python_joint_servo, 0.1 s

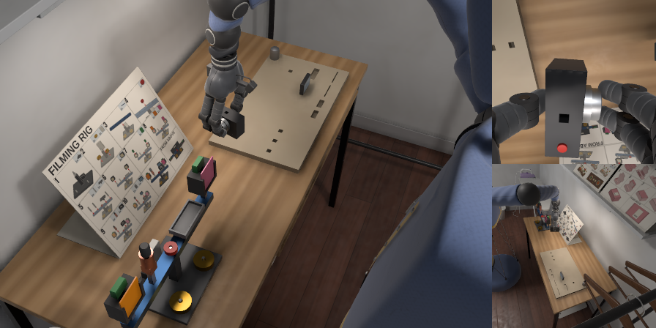R joints 117 34 -118 114 -70 15 74, 700 -157 232, 0 0 -100, -6 100 0, 46, tips 0 -35 176, 15 34 178, -15 34 177. Torso joints 714. Base. Camera 21 590 1156, 43 -52 -73, -77 -64 0
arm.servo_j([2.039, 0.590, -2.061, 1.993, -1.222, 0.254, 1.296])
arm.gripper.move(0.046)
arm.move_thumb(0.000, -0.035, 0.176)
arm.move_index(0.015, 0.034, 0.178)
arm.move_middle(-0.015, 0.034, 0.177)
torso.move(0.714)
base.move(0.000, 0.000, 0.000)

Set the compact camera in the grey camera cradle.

arm.servo_j([2.058, 0.559, -2.048, 2.006, -1.213, 0.284, 1.186])
arm.gripper.move(0.031)
arm.move_thumb(0.000, -0.016, 0.170)
arm.move_index(0.015, 0.019, 0.174)
arm.move_middle(-0.015, 0.019, 0.174)
